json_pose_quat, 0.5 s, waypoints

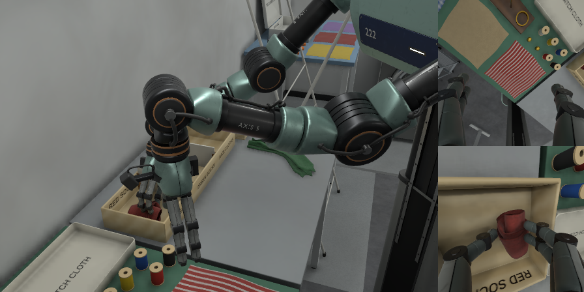R 594 -312 59, 22 24 -95, 61 72 32, 40, tips 0 -29 146, 12 28 147, -12 28 147. L 613 97 312, 0 0 -100, 0 -100 0, 126, tips 0 75 145, 12 -74 147, -12 -74 147. Base. Camera 733 662 800, -29 -82 -50, -94 34 -1
{"right": {"position": [0.594, -0.312, 0.059], "rotation": [0.062, 0.339, 0.926, 0.152], "gripper": 0.040, "thumb": [0.000, -0.029, 0.146], "index": [0.012, 0.028, 0.147], "middle": [-0.012, 0.028, 0.147]}, "left": {"position": [0.613, 0.097, 0.312], "rotation": [0.001, -1.000, 0.000, 0.001], "gripper": 0.126, "thumb": [0.000, 0.075, 0.145], "index": [0.012, -0.074, 0.147], "middle": [-0.012, -0.074, 0.147]}, "base": [0.000, 0.000, 0.000]}

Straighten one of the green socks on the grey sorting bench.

{"right": {"position": [0.569, -0.310, 0.152], "rotation": [0.026, 0.319, 0.946, 0.054], "gripper": 0.041, "thumb": [0.000, -0.031, 0.146], "index": [0.012, 0.029, 0.147], "middle": [-0.012, 0.030, 0.147]}}
